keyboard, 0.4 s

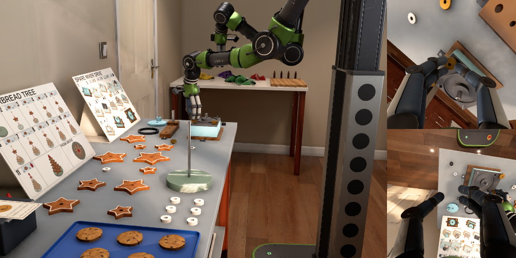R 122 152 1847, -3 100 1, 6 1 -100, 27, tips 0 -23 145, 12 21 146, -12 21 146. L 4 360 1622, 13 95 -28, -40 31 86, 11, tips 0 14 145, 12 -15 147, -12 -13 147. Base. Camera 1302, 0 25 97, 100 -1 0

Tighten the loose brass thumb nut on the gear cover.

L> d6 s1 e50 x11
